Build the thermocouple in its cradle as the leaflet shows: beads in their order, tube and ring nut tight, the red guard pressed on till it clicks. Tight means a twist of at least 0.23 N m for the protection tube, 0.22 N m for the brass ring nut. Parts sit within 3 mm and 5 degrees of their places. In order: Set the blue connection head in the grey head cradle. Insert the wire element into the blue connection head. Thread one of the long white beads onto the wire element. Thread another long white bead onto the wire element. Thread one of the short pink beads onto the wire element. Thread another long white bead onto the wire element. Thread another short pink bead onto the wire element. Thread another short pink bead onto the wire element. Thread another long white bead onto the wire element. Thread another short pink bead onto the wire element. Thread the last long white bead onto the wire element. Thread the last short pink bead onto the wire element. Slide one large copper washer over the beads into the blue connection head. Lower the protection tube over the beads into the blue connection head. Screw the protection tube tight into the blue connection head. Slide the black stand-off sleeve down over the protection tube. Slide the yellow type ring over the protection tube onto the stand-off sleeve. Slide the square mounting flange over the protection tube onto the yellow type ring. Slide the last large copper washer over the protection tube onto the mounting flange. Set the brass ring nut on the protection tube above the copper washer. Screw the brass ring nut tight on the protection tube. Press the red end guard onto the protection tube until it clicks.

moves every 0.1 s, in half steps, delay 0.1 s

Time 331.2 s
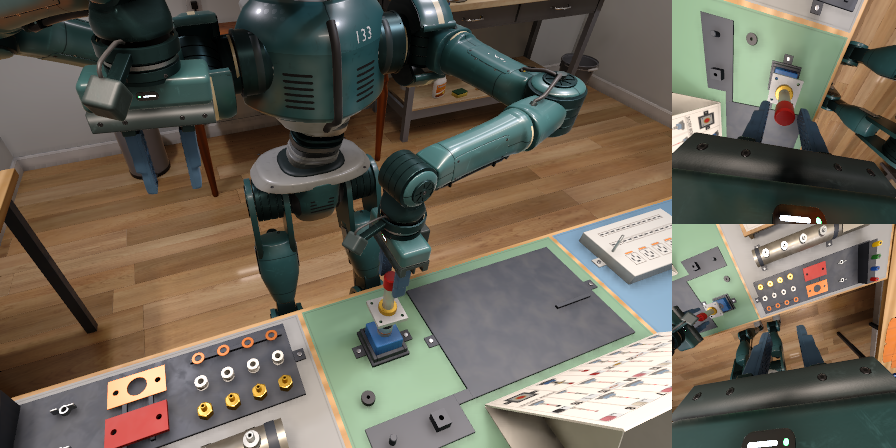C543 R460574343496600500404496472036e399539377 L528640361500600500465500594040e591579402

L524436523
L548454540e552470538
L568480554
L578492561
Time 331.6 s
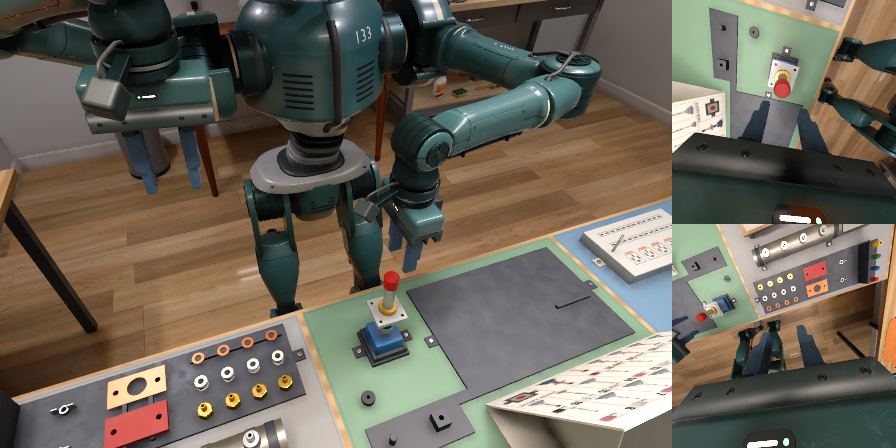C543 R460574343496600500404496472036e399540377 L533628366500600500466500594040e597573407

L577492563
L574494563
L568494558
L553496544
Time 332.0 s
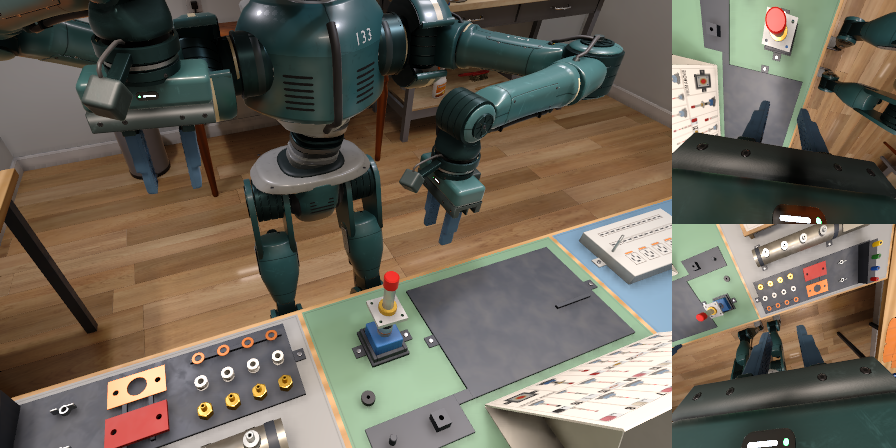C543 R460574343496600500404496472036e399540378 L550626379500600500465500594040e613572422

L535498528
L517498514
hold
L500500500
